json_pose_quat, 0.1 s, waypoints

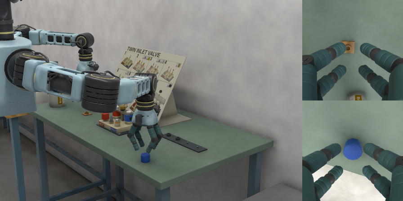R 418 -300 829, -1 0 -100, 51 -86 -1, 29, tips 18 -23 131, 19 22 131, -19 22 131, -19 -22 131. L 441 270 904, 0 -1 -100, -98 -18 0, 18, tips 18 17 131, 19 -17 131, -19 -17 131, -19 17 131. Base. Camera -226 -1439 1354, 49 83 -27, 86 -51 -1
{"right": {"position": [0.418, -0.300, 0.829], "rotation": [0.002, -0.965, -0.263, 0.003], "gripper": 0.029, "thumb": [0.018, -0.023, 0.131], "index": [0.019, 0.022, 0.131], "middle": [-0.019, 0.022, 0.131], "ring": [-0.019, -0.022, 0.131]}, "left": {"position": [0.441, 0.270, 0.904], "rotation": [0.003, 0.768, -0.640, 0.002], "gripper": 0.018, "thumb": [0.018, 0.017, 0.131], "index": [0.019, -0.017, 0.131], "middle": [-0.019, -0.017, 0.131], "ring": [-0.019, 0.017, 0.131]}, "base": [0.000, 0.000, 0.000]}

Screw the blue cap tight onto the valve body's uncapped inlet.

{"right": {"position": [0.419, -0.301, 0.826], "rotation": [0.003, -0.965, -0.261, 0.002], "thumb": [0.017, -0.022, 0.130], "index": [0.019, 0.023, 0.131], "middle": [-0.019, 0.023, 0.131]}, "left": {"position": [0.441, 0.286, 0.903], "rotation": [0.001, 0.769, -0.640, -0.001], "thumb": [0.018, 0.018, 0.131], "index": [0.019, -0.016, 0.131], "middle": [-0.019, -0.018, 0.131], "ring": [-0.019, 0.018, 0.131]}}
